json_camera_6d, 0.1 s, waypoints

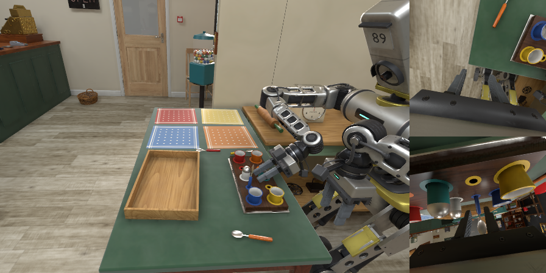R 187 133 768, -83 54 13, 17 47 -87, 28. L 315 183 550, -4 88 47, -8 -47 88, 50. Base. Camera 543, 4 -89 -46
{"right": {"position": [0.187, 0.133, 0.768], "rotation": [0.529, 0.700, 0.479, 0.172, 0.465, -0.868], "gripper": 0.028}, "left": {"position": [0.315, 0.183, 0.550], "rotation": [-0.996, 0.000, -0.087, -0.077, -0.468, 0.880], "gripper": 0.050}, "base": [0.000, 0.000, 0.000]}

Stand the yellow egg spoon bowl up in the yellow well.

{"right": {"position": [0.211, 0.078, 0.803], "rotation": [0.530, 0.701, 0.477, 0.168, 0.465, -0.869], "gripper": 0.028}, "left": {"position": [0.315, 0.184, 0.550], "rotation": [-0.996, -0.006, -0.091, -0.078, -0.466, 0.881], "gripper": 0.050}, "base": [0.000, 0.000, 0.000]}
